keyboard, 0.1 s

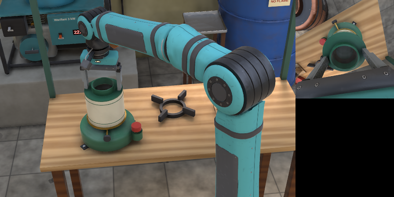R -177 873 1194, 0 100 0, -99 0 13, 97. Camera 1799, -2 62 79, 100 4 0

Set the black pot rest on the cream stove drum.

> d1 r13
